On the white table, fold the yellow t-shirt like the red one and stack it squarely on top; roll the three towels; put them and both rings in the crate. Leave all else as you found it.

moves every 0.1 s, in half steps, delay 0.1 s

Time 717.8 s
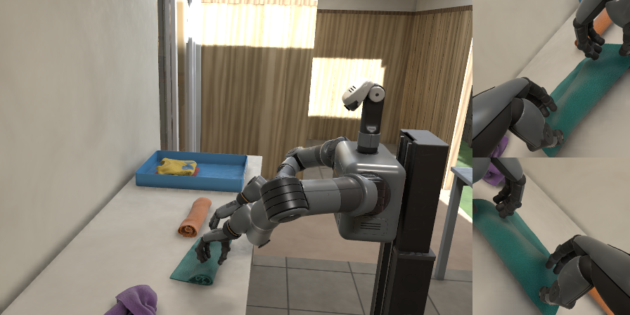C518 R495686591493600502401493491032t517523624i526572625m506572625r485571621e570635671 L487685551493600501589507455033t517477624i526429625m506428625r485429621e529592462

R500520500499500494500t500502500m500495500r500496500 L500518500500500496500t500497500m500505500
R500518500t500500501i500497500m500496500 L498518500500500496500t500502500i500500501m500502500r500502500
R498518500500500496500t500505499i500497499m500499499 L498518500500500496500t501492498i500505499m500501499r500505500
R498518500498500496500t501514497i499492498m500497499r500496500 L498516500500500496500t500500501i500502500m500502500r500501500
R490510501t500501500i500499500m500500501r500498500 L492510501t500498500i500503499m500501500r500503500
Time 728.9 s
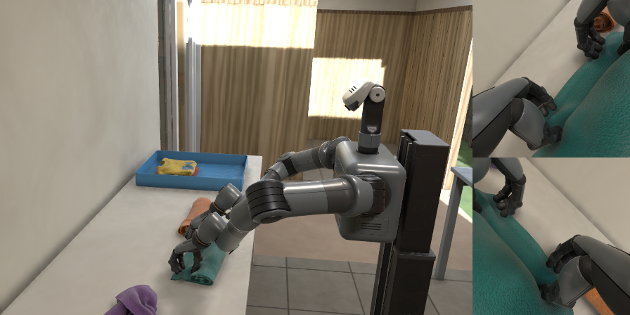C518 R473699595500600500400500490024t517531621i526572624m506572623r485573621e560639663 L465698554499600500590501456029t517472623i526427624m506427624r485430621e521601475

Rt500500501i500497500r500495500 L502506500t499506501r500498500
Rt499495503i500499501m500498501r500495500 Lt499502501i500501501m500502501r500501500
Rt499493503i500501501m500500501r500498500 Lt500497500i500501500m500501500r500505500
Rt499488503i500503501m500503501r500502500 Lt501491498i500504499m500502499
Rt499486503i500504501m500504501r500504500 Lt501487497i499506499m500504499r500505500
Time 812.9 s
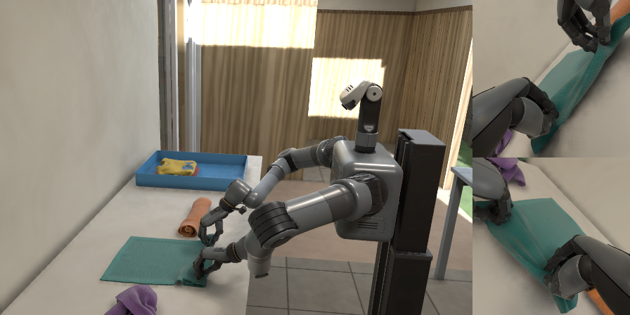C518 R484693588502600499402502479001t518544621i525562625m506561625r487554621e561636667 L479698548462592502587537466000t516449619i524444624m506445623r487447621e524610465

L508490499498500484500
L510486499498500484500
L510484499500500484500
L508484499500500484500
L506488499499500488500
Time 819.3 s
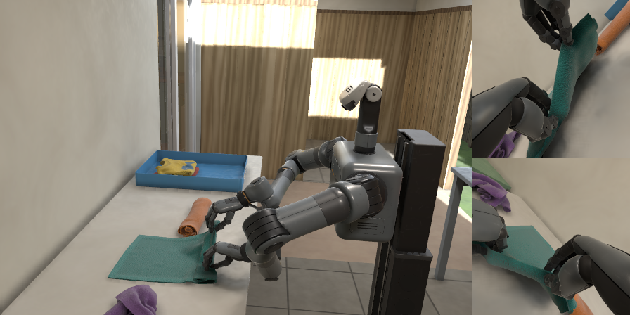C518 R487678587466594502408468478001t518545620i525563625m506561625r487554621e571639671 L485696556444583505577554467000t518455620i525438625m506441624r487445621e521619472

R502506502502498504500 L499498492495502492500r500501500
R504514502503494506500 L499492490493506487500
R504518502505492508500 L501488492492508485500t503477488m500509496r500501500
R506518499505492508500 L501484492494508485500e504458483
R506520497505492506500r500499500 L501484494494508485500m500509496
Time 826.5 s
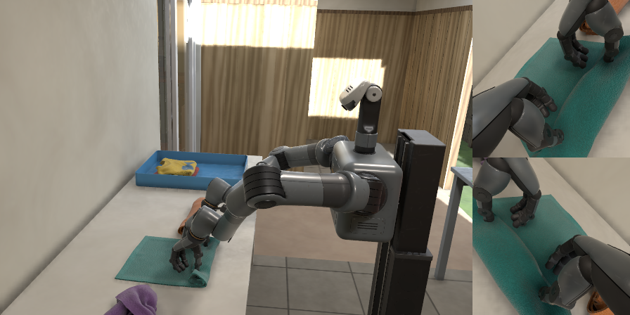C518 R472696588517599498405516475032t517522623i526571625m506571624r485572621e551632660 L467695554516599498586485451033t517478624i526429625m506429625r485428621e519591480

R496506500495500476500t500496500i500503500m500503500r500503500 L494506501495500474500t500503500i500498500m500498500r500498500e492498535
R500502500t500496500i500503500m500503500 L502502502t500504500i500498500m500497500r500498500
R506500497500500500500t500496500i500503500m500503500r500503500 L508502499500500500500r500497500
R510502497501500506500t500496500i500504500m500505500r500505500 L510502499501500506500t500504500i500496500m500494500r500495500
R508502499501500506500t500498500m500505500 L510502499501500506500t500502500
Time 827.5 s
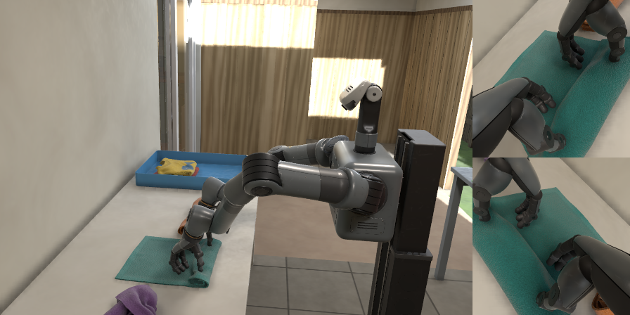C518 R473697588526596497406525475050t517514623i527580625m506581624r484582621e549631659 L469696554526597496584476451049t517485624i526421625m506419624r484419621e518587486

R504502500500500504500t500497500i500502500m500506500r500501500 L506504499500500504500t500503500i500498500m500494501r500496500
R504502500500500504500t500495500i500505500m500508500r500503500 L506502499500500504500t500506500i500495500m500491500r500495500
R504502500500500504500t500497500i500502500m500506500r500501500 L506504499t500503500i500498500m500494500r500499500
R506502499t500495500i500505500m500508500r500504500 L506504499500502502500t500506500i500495500m500491500r500496500
R506502499500500502500m500507500 L506502499500502502500m500492500r500498500
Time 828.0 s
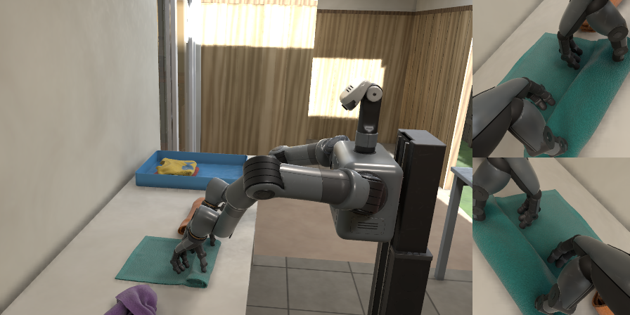C518 R475697588521598497405520475063t517508623i527586625m506589624r484587621e551631660 L470696554522598497585480452063t517492624i527414625m506411624r484411621e519588483

Rr500502500 L504502500502500502500r500499500
Rm500503500 L502504500
Lm500498501r500501500
Rm500501501
Rt500498500i500502500m500502501r500501500 L500502500t500501500i500498500r500499500
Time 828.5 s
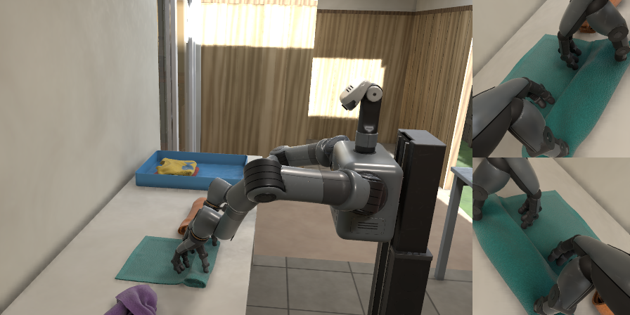C518 R476697588520598497405519475070t517504624i527589625m506593624r484590621e552632661 L471696554520598498585482451071t517496624i527411625m506406624r483409621e519589481

R502494500500502500500m500501501 L502496496498498498500r500499500
R504486502502506500500t500498500i500502500m500502500r500502500 L503488490498496498500t500502500i500498500r500498500
R506480503502508498500 L505482487498494498500
R509480505502508500500t500496500i500503500r500504500 L507482487498494500500t500504500i500496500m500499500r500496500
R514492502503506508500t500494500i501506500m500503500r499506500 L511492487499492508500t500506500i501494500m500498500r500495500
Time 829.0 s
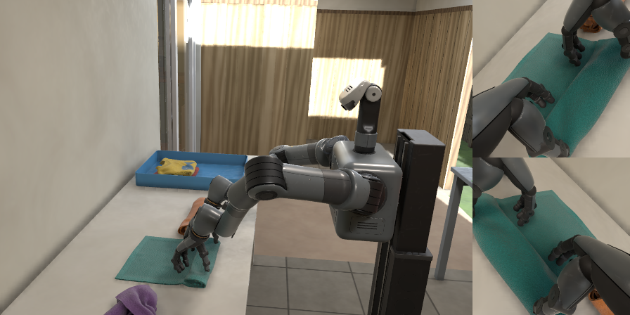C518 R476694588521598497404520479074t516502624i528591625m506595625r483592621e552631662 L472693552521598497587480454075t517498624i528409625m506405625r483408621e520587479

R518506502504506516500t500497500i500503500m500501500r500503500 L519504486502492516500t500504500i500496500m500499500r500497500
R520512500502504520500t500494500i501506500m500505500r499506500 L521510486502492520500t500507500i501493500m500494500r499493500
R518512502504504520500t500497500i500503500m500502500r500503500 L521512486502492520500t500503500i500497500m500497500r500496500
R512514503504502518500t501496500i500504500m500504500r500504500e519512510 L515514492502494520500t500503500i500497500m500497500r500496500
R506516499502500518500i500501500m500502500e515512506 L508516499502498518500i500500499r500499500
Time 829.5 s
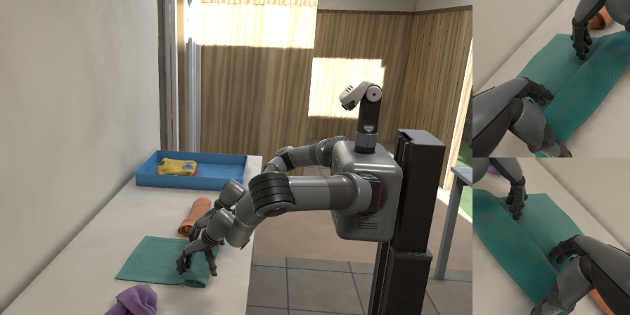C518 R480695589505600500401505484088t516494624i528599625m506599625r483599621e558634665 L476694548505600499592495461090t516506624i528400625m506400625r483400621e523593469

R504516500502500516500r500501500 L504518500502500516500i500499500
R504516500502500514500t500503500i500497500m500497500r500497500 L502514500502500514500t501497500i500502500m500502500r500502500
R506510499501500510500t500505501i500498501m500499500 L504508500501500510500t501497501i500503501m500500499r501506500
R506504499t500513502i500494501m500496500r500495500 L506504499t500488502i499508501m500503500
R506500499500500502500t500503500i500496500m500496500 L506500499t500497500i500503500m500503500r500503500
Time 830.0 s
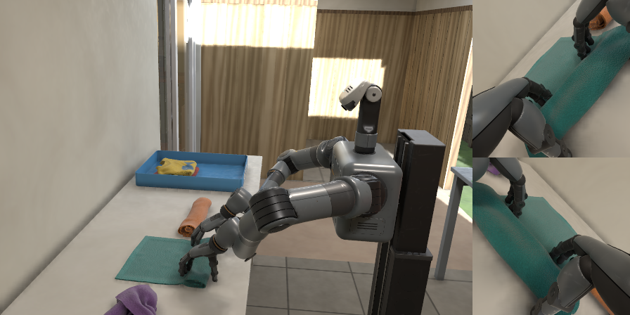C518 R481699589493600501401493484086t517497624i528598625m506599625r483598621e561637666 L476698548493600500592507461087t517505624i528402625m506401625r483403621e524601465

R506500499t500501499i500496499m500495500r500495500 L508500499502500502500t500499499i500502499m500505500r500505500
R506500499500500502500m500495500r500495500 L508500499t500502498i500501499m500505500
R508500499t500501499i500497499m500495500r500495500 L506502499t500498499i500503500m500505500r500505500
R508500499t500503500i500495500m500495500r500495500 L506500499t500497500i500505500m500505500r500504500
R506502499500500502500t500505500i499495500m500495500r500495500 L508500499498500502500t500495500i500505500m500505500r500505500
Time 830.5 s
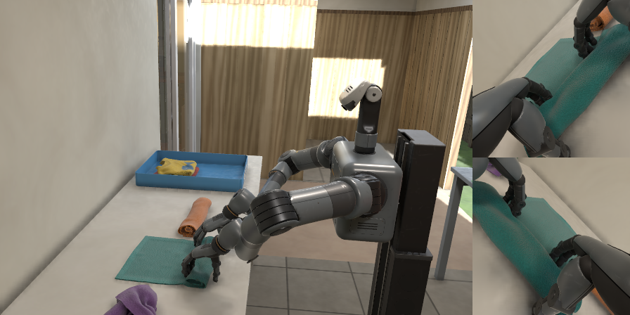C518 R483699589492600501402492484074t517501624i528592624m506591625r484590621e563638667 L478698548492600501592508461076t517500623i528407625m506408625r484410621e525602464

R506500499t500505500i499494500m500495500r500495500 L506500499t500495500i500504500m500505500r500505500
R506502499500500502500t500507500i500495500m500495500r500495500 L506500499500500502500t500493500i500505500m500505500r500505500
R506502499t500505500i499495500m500495500r500495500 L506502499t500495500i500505500m500505500r500505500
R506502499500500502500t500507500i499495500m500495500r500495500 L506502499500500502500t500493500i499507500m500505500r500505500
R506502499500500504500t500505500i500495500m500495500r500495500 L506502499500500504500t500496500m500505500r500505500
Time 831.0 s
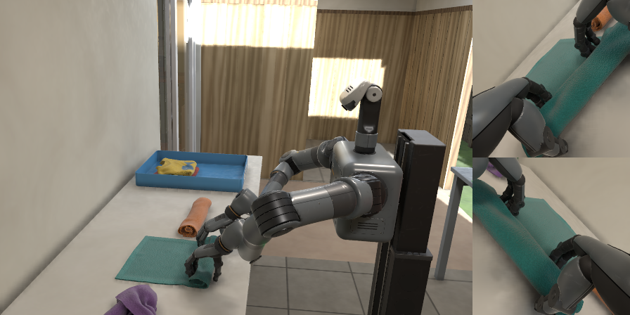C518 R485698588490600501402491484060t516507624i527584625m506584625r484582621e564638667 L480698548490600501592509461061t516493624i527415625m506415625r484417621e525603463

R506502499t501507500i500495500m500495500r500495500 L506502499t501493500i499507500m500505500r500505500
R506502499500500504500t501510500i500495500m500495500r500495500 L506502499500500504500t501490500m500505500r500505500e500498498
R506502499500500504500t501507500i500495500m500495500r500495500 L506502499t501493500i500505500m500505500r500505500
R506502499500500504500i500495500m500495500r500495500 L506502499500500504500i500505500m500505500r500505500
R504502500501500506500t500504500i500495500m500495500r500495500 L506502497501500506500t500497500i500505500m500505500r500505500
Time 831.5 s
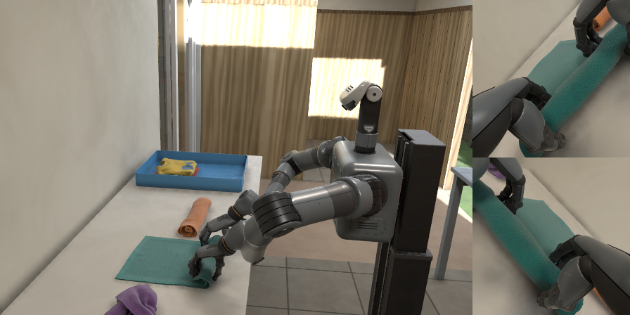C518 R486698588487599501402488484044t517516624i526576625m506576625r485575621e565639668 L481697547487599501591512461044t516483623i526423625m506423625r485425621e525603463

R504502498501500506500t500504500i500495500m500495500r500495500 L504500498501500508500t501497500i500505500m500505500r500505500
R506502497501500506500t500507500i500495500m500494500r500495500 L504500500501500506500t500494500i499505500m500505500r500505500
R504502500501500508500t500505500i500495500m500494500 L504500500501500508500t500496500i499505500m500505500r500504500
R504500500501500508500t501505500i500496500 L504500500503500508500t500496500i500505500m500505500
Rt501505500r500499500 Lt500496500
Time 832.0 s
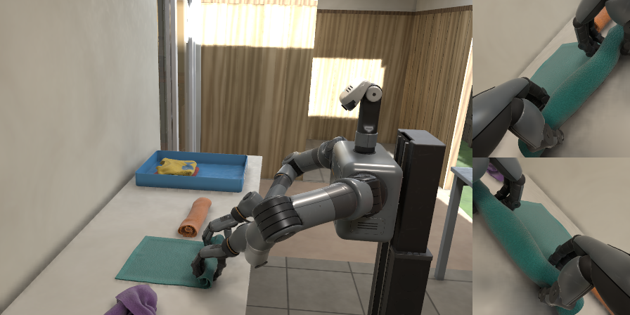C518 R487698588481598502403482484031t516521624i526569625m506568625r486568621e567641668 L483697547481598502590519461031t516478623i526431625m506431625r486432621e526605462

R502502498500500502500t500505500 L500500500500500502500t500496500
R500502500t501512497i499493498m500495498r501494500 Lt501488498i499508498m500504499r501506500
Rt502521493i499486496m500492497r501493500 Lt502479494i499514496m500507498r501507500
Rt502518495r501493500 Lm500507498r501507500
Rt501508498i499493499m500496500 Lt501492498i499506499r500505500
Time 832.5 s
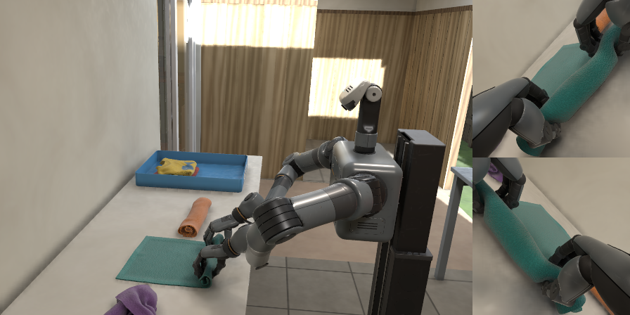C518 R488698588480598502403480484012t517534621i525563623m506563623r486562621e568641668 L483697547479598503590520461010t518464621i525439623m506437624r486438621e527606461

Rt500503499i500496499m500498500 Lt500499500i500503500m500502500
Rt500501500i500497500r500498500 Lt500501501r500503500
Rt500500501i500497500m500498500r500498500 Lt499501501i500502500
Rt500499501i500498500 Lm500502500r500503499
Rr500498500 Lt499500500
Rm500498500 Lm500502500
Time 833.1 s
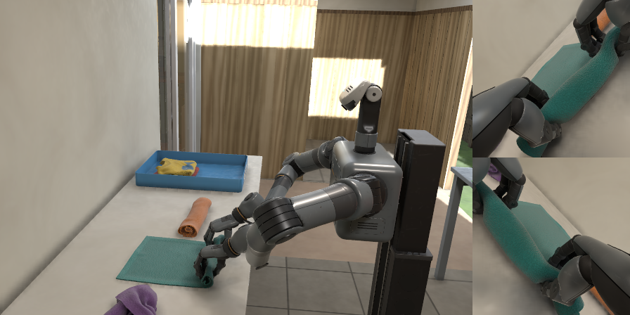C518 R488698588480598502403480484015t517531623i525563625m506562624r487557621e568641668 L483697547479598503590520461013t517468623i525439624m506439625r487444621e527606461

R500500500t500499500 Lr500502500
Lt499500500
R500500500500500498500t500503499i500496499m500498499 L500500500500500496500r500501500
R502498500499500490500t500507499i500495499m500497499 L502496498499500490500i500501500m500499500r500497500
R502496500498500486500t500508498i500494498 L502494500499500488500i500499500r499494500
Rm500497499 L502498500499500492500i500498500m500498500r499493500
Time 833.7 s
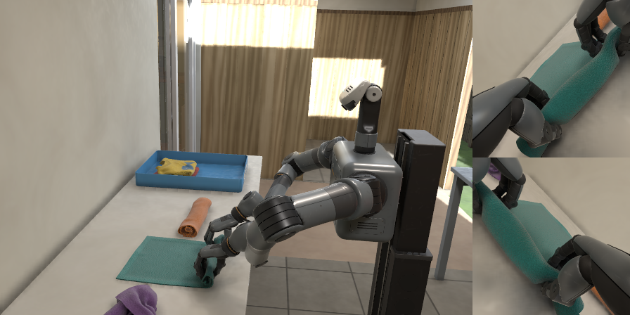C518 R488698588484599502402485484014t517531623i525562624m506560624r487556621e567640668 L483697547484599502591516461014t517470623i525439625m506439625r487443621e527605461

R500496500499500494500t500506499i500495499r500499500 L500500500499500492500
R498496500498500484500t500505499i500497499 L498498500498500484500
R496496500497500474500t500504499 L496494500495502476500t500499501
R496496500497500472500t500503500i500497500m500498500r500499500 L496496500495502472500
R498496500495502472500t500502500i500498500e473472495 L496496500497500472500i500501500e489456527
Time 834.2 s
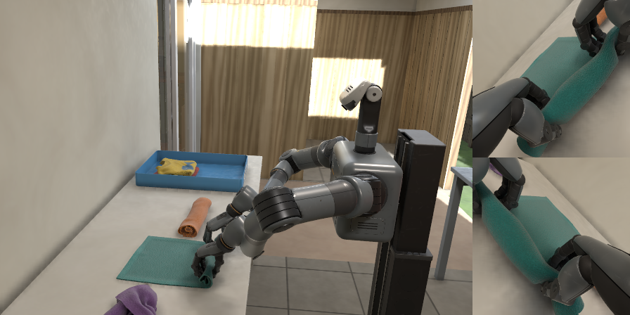C518 R488697588499600500401499484013t517531623i525561624m506560624r487556621e564637668 L483696547499600500592501460016t516469624i525437625m506437625r486437621e526600463

R498494500495502472500t500502500m500499500 L498496500497500472500t501499500
R498494500497500472500m500498500r500498500 L496494500497500472500
R498496500497500472500 L496496500495500472500
R498496500495500472500 L496496498495500472500t500500499i500501500
R496496500495500470500 L494496501495500470500e490478535
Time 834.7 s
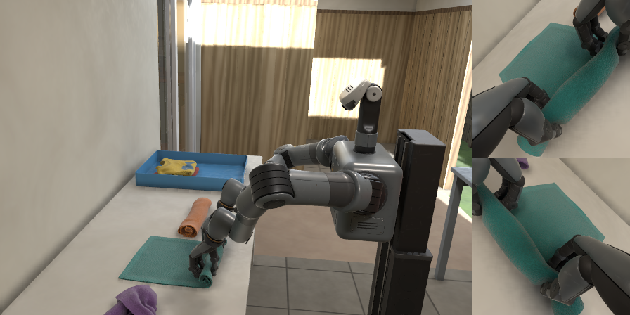C518 R488696588525597497404524485014t517529624i525561625m506559625r487553621e557631665 L483695547525597496589476461016t517469624i525437625m506437625r486437621e523589471

R496496500497502470500t500503499 L494496501497500470500
R496496498497502470500 L496498500497500470500
R496498500495500470500 L496498498495500470500i500501499
R496498500495500470500t500503500 L498498500495500468500t500499500
R496498500497500470500 L498498502497500468500
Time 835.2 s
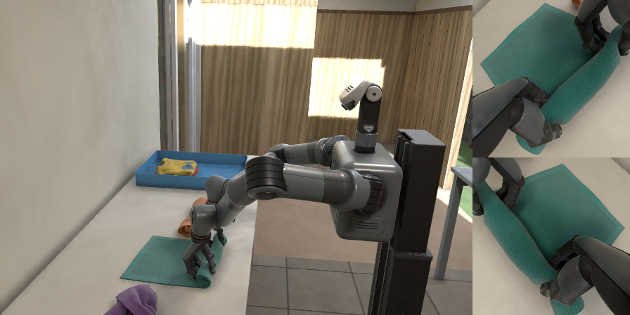C518 R488695588551586493414549484014t517529624i525560624m506558625r487553621e550629661 L482694547550586493579451462016t517470623i525438624m506437625r486437621e520587479

R498498500497500470500 L498500502497500470500
R498496498495500476500i500498500 L500498500497502476500
Rr500499500 L500498500498502486500
R500498502500500496500
Rm500498500 Lt499499500i500500501
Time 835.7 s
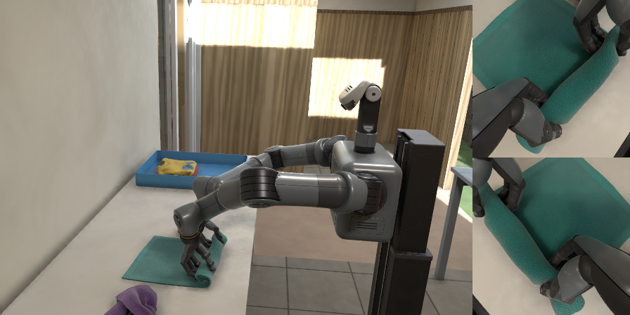C518 R488694588566574491425564482014t516529624i525560625m506558625r487553621e545629655 L482694547567574491566435462015t517469624i525438624m506437625r486437621e517594483

R502500500
Rt500504499i500498500
hold
Rr500499500
Ri500498499
R500498500503500508500t500503499i500500499m500501500r500502500
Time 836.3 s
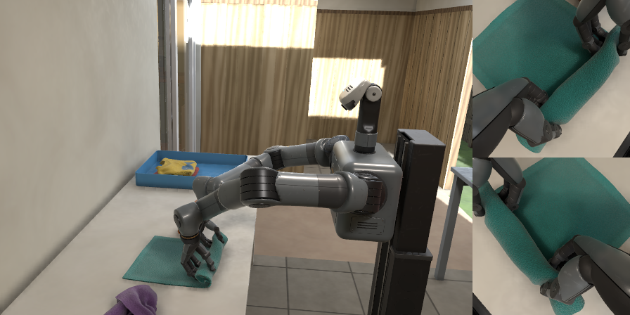C518 R488694588566574491426565482014t516529624i525560625m506558625r487552621e545629655 L483693547566574491567436462015t516469624i525437625m506437625r486437621e517595483

R498496500504500518500t500498499i501506500m500508500r499508500 Li500501499
R500494500502500518500t500493499i501512500m500513500r498519501
Rt500498500i501506500m500507500r499509500 Lt501500500
R500498500501500510500m500503500r499508499
R500498500504500518500t500501500i500499500
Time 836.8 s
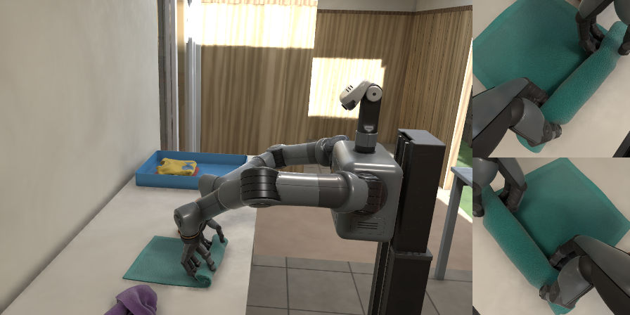C518 R488694588558581492419556483027t516525624i525569625m506568625r486566622e547629657 L483693547566574491567436462015t517469624i525438624m506437625r486437621e517595483

R502498500505500524500t500494500i501505500m500506500r499509500
R504500500503500526500t500497500i500504500m500504500r500505500
R506502501503500528500t500496500i500504500m500504500r500504500e523498524 Lt500499499
R506506499505500528500t501500500i500499500m500500499r500499500
R506504499505500528500t500495500i500505500m500505500r500505500
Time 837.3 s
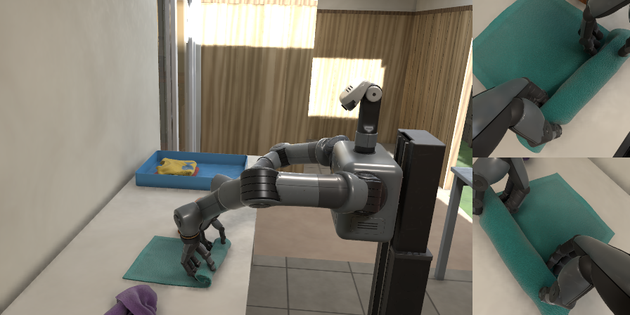C518 R488694588538593495408536485034t516522624i526572625m506572625r485573621e552629663 L483694547566574491567436462015t517469623i525438624m506437625r486437621e517595483

R506500499503500528500t500499500i500502500m500503500r500502500
R508500499503500530500t500495500i501505500m500505500r500505500 Lt500501500i500499500
R508500501505500530500t500499500i500500499m500501500r500499500 Lt500498500i500501500m500501500r500505500
R508500499505500528500t500494500i500505500m500505500r500505500 Lt500494499i500503499m500503499
R508500499505500528500t500490500i501509500m500508500r499509500 Lt501490498i500506499
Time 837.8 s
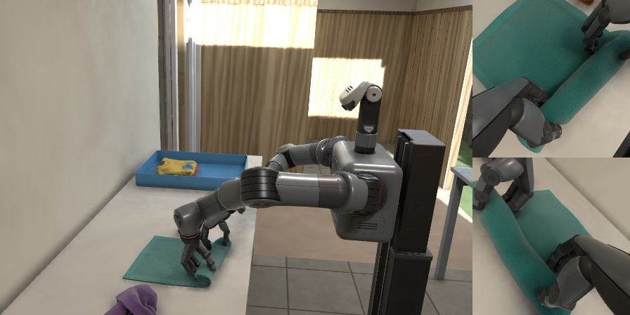C518 R489695588512599498402511486042t517518624i526576624m506577625r485576621e559631667 L483693547566574491567436462015t517469623i525438624m506438625r486440621e517595483

R508502499505500528500t500491500 Lt501492498m500503499r500503500
R506502499503500528500 Lt500496499i500503500
R504502500503500528500 Lt500498500i500502500r500502500
R504502500505500528500e521516506 Lt500499500i500501500
R506502499505500528500 Lt500499500m500501500r500502500
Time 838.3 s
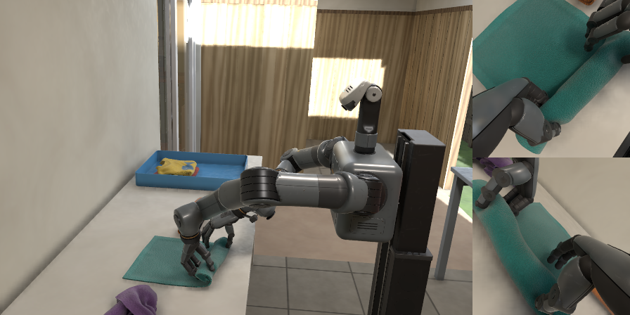C518 R489695588486599502402486486059t516509624i527585625m506585625r484585621e565637669 L483693547566574491567436462011t517466623i525439625m506439624r487444621e517595483

R506502499505500528500 Lt500499500
R506504497503500530500
R504504500503500532500t501499500 Lt500499500
R504506502505500532500 Lt500499500
R504506502505500532500
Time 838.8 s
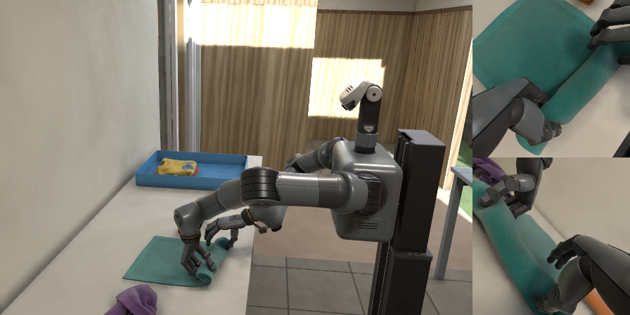C518 R490694588459591506410460485059t516509624i527585625m506585625r484585621e571643669 L483693547566574491567436462012t517467624i525439625m506439624r487445621e517595483

R502508500504500522500
R500510502501500510500
hold
Rt502497500
Rm500501500 Lt500499500
R496506502499500492500t502495500i500501500r500501500e490490501
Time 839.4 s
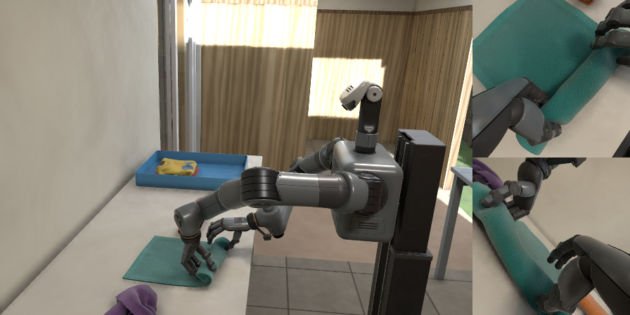C518 R491693587447585507416449484058t516510623i527585625m506585625r484585621e574646668 L483693547566574491567436462012t517468624i525439625m506439624r487445621e517595483

R496500502498500482500i500501500
R496494502497500476500t502493500i500502500m500502500r500502500 Lm500502500r500501500
R500490500497500476500i500501500m500501500r500501500
R504492500496500480500t501491500i500505500m500505500r500505500
R506502499496502486500t499500500i500501500m500501500r500501500
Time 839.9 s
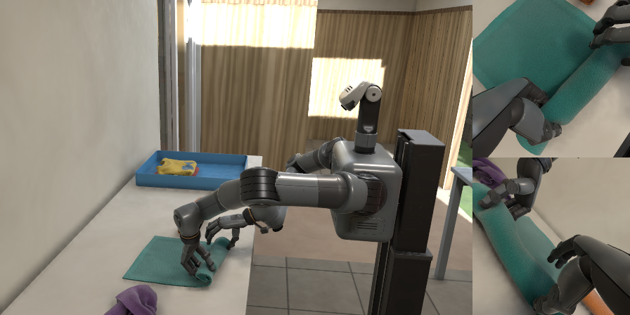C518 R491693588461592505409462485065t518505623i527586625m506586624r484587621e571642669 L482694547566574491567436462012t517468624i525439625m506440625r487446621e517595483

R506508499499500490500t499497500i501506500m500506500r499506500
R506510499499500492500t499501500i500502500m500503500r500502500
R504510500499500494500t499497500i501505500m500506500r500505500
R500510500500500496500t499500500i500501500m500501500r500501500
R498510500500500496500t500499500i500502500m500502500r500502500
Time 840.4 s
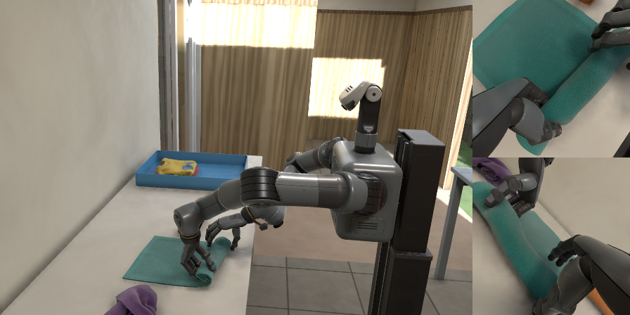C518 R493695587470595504405471485075t517501623i528592625m506592625r483592621e571641670 L482693547566574491567436462012t517468624i525439625m506440625r487446621e517595483

R498510500500500496500t500502500i500499500m500499500r500499500
Rt500503500r500497500
R498506500500500502500t501511501i500495501m500497500r501494500
R498506500501500506500t501521501i499489501m500494500
R498506502501500506500t502530498i499484500m500491500r500496500
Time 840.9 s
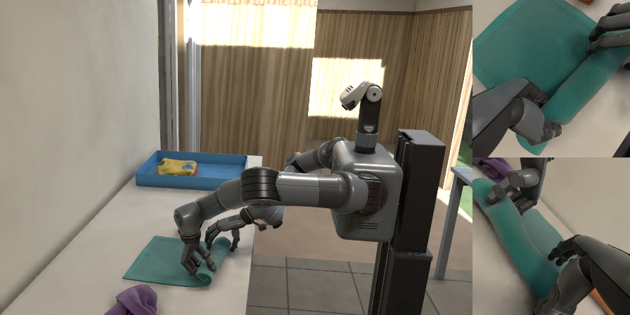C518 R492696587472596504405473485074t516502623i528591625m506592625r484590621e570642669 L483693547566574491567436462012t517468624i525439625m506440625r487446621e517595483

R498506502501500506500t502527496i499485499m500491499r500496500
R496502500501500508500t503530491i498480496m500485498r501492500
R498502500501500508500t502520493i499482496m500484498r501488500
R500502500501500508500t500507498i499490498r501485500
R500502500501500510500t499496502i500496500m500493500r501487500
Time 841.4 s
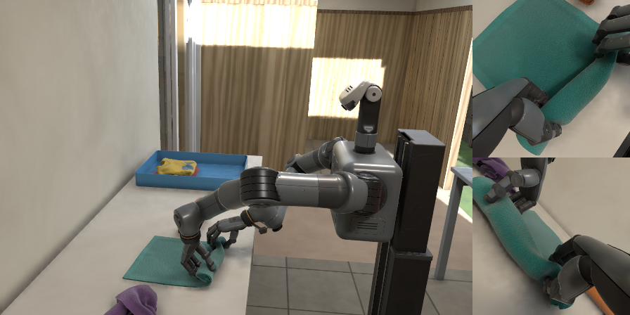C518 R491697588467594504407468485013t519542618i525567623m506574623r484580621e572643669 L483693547566574491567436462012t517468624i525439625m506440625r487446621e517595483

R500502500503500510500t499494503i500498500m500497501r501491500
R500502500503500508500t499494503i500499500r500496500
Rt499492503i500501501r500499500
R500502500500500502500t499490502i500502501m500500501r500502500
R500502500500500502500t499494502r500499500
